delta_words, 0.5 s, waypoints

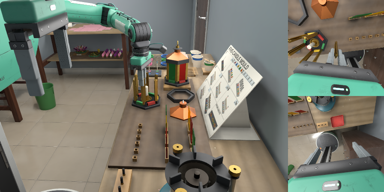R -164 141 376, 0 100 0, -7 0 -100, 110. L -20 394 904, 1 100 -1, -38 -1 -92, 13. Base. Camera 575, -2 45 89, 100 3 0

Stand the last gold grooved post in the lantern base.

R right 0 L right 8 down 24 away 70 ccw 18 close 13 B500500500
